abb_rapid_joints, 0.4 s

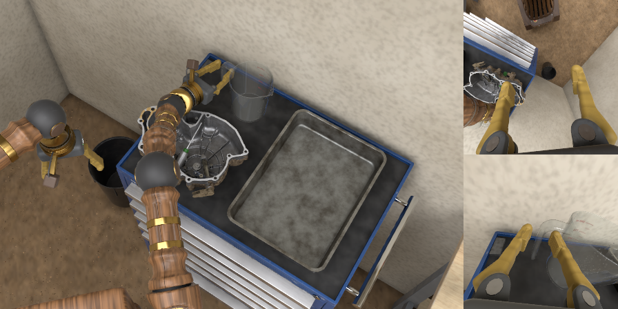R joints 108 1 -14 55 -99 -41 -50, 730 -471 106, 59 -77 -23, -79 -61 2, 32. L joints 144 -9 57 66 -26 -86 55, 423 -73 280, 0 1 -100, 0 100 1, 100. Torso joints 436. Camera -148 -283 1377, 43 -11 -89, -21 -98 2
T_ROB_R: MoveAbsJ [108.0,1.1,-13.6,55.3,-98.9,-40.8,-49.5], vmax, fine, tool0;
T_ROB_R: g_MoveTo 31.8;
T_ROB_L: MoveAbsJ [144.3,-9.0,56.6,66.4,-25.7,-85.7,55.2], vmax, fine, tool0;
T_ROB_L: g_MoveTo 100.0;
Set_torso [436.4];

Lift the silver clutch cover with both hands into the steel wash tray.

T_ROB_R: MoveAbsJ [120.0,-6.0,-11.5,75.0,-101.8,-45.2,-41.2], vmax, fine, tool0;
T_ROB_L: MoveAbsJ [144.4,-9.0,56.6,66.5,-25.7,-85.7,55.3], vmax, fine, tool0;
